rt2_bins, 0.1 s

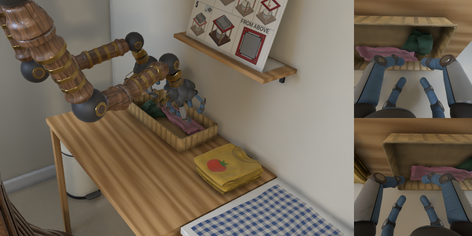R 773 14 139, 43 6 -90, 52 79 31, 66, tips 0 -43 179, 44 0 179, 0 43 179, -43 0 179. L 735 250 151, 43 7 -90, -74 60 -31, 66, tips 0 43 179, 44 0 179, 0 -43 179, -43 0 179. Base. Camera -43 -1222 998, 45 73 -52, 87 -50 5

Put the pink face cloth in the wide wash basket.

0 110 125 132 128 128 128 169 128 128 128 128 128 128 128 128 128 128 128 128 110 125 132 128 128 128 169 128 128 128 128 128 128 128 128 128 128 128 128 128 128 128
